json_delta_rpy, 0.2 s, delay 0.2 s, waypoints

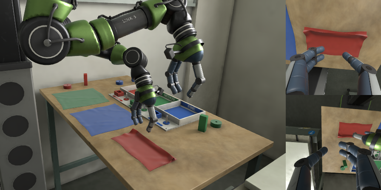R 298 -320 284, 0 0 -100, -17 98 0, 28, tips 0 -23 145, 12 22 147, -12 22 147. L 284 -156 104, 0 3 -100, 0 -100 -3, 46, tips 0 32 146, 12 -31 146, -12 -31 146. Base. Camera -191 -777 513, 56 75 -35, 81 -59 4

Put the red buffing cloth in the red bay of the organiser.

{"right": {"position": {"x": 0.4, "y": -0.6, "z": -0.6}, "rotation": {"roll": 0.1, "pitch": 0.1, "yaw": -0.8}, "grip": 0.23, "thumb": {"thumb_x": 0.0, "thumb_y": -0.2, "thumb_z": 0.1}, "index": {"index_x": 0.0, "index_y": 0.4, "index_z": 0.4}, "middle": {"middle_x": 0.0, "middle_y": 0.2, "middle_z": 0.4}}, "left": {"position": {"x": 1.8, "y": -0.4, "z": -45.5}, "grip": 0.37, "thumb": {"thumb_x": 0.0, "thumb_y": 0.4, "thumb_z": -0.4}, "index": {"index_x": 0.0, "index_y": -1.2, "index_z": -0.4}, "middle": {"middle_x": 0.0, "middle_y": -1.0, "middle_z": -0.3}}, "base": {"forward": 0.8, "left": -0.1, "turn_left": 0.0}}
